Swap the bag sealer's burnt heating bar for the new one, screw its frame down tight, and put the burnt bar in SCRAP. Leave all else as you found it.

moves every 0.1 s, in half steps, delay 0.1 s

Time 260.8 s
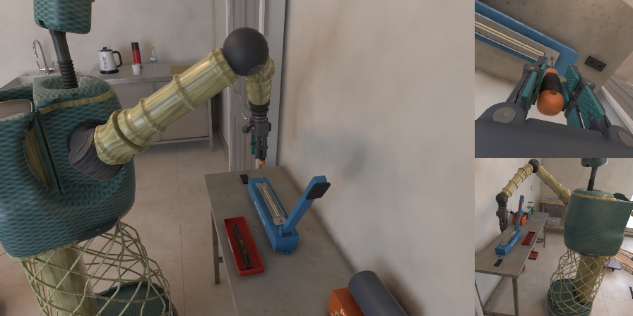C528 R518663558501600500472500596031e502540456

R501504517501612503500e469460555
R505504516501614503500e466460558
R508504513501616503500e461462561
R511504510501612503500e458464562
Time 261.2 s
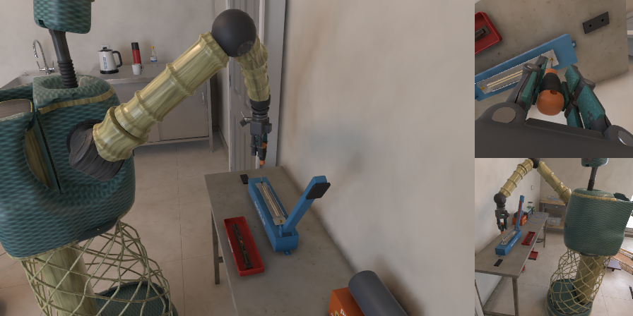C528 R519663561500600500554500584031e495530469

R509504505500576500500e470476545
R502504501498530499500
hold
R501504498
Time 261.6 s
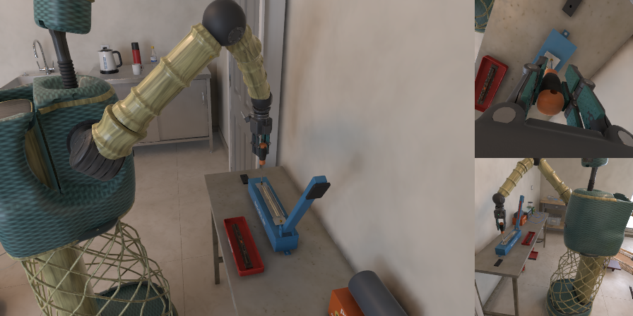C528 R521663562500600500585500552031e489525477

hold
R500498500
R497490501
R492486497498462499500
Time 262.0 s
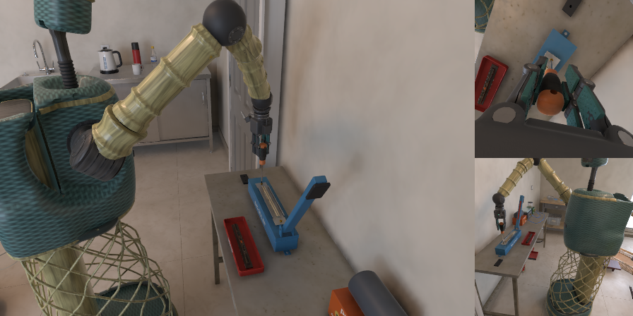C528 R521663562500600500585500552031e489525477

R485490493500414500500e532526448
R486496487500390500500e546542433
R491500484500386500500e545546435
R492500485498388499500e541546440
